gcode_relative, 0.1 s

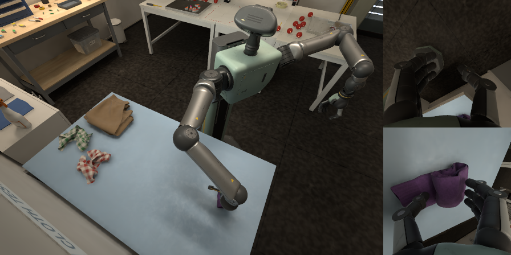R 463 -341 856, -35 35 -87, -61 62 50, 73, tips 0 -47 145, 23 44 147, 0 44 147, -23 44 147. L 406 420 994, 0 0 -100, 97 -23 0, 43, tips 0 31 145, 23 -30 146, 0 -30 147, -23 -30 147. Base. Camera 649 -659 1824, -53 29 -80, 48 88 0

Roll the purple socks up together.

T1 G91 G1 X-0.8 Y0.3 Z-1.1 A-1.1 B-1.2 C0.0 S53.3
T1 M100 (index) 0.0 -3.7 0.0
T1 M100 (middle) 0.0 -3.7 0.0
T1 M100 (ring) 0.0 -3.4 0.0
T2 G91 G1 X0.0 Y0.0 Z0.0 A0.0 B0.0 C0.0 S44.1
